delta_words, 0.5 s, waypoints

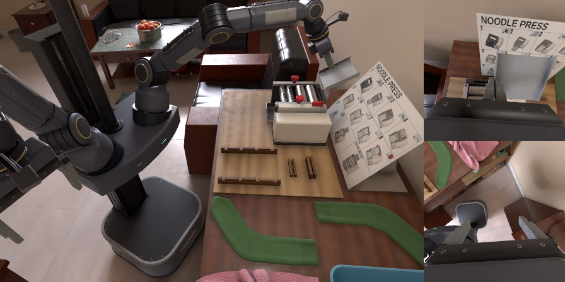R -316 392 255, 0 100 0, -52 0 -86, 110. L 408 501 897, 50 86 -6, -10 -1 -100, 2. Base. Camera 786, -4 69 72, 100 6 0

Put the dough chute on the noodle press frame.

R away 1 L right 25 down 53 away 82 cw 1 tipright 1 close 2 B500500500
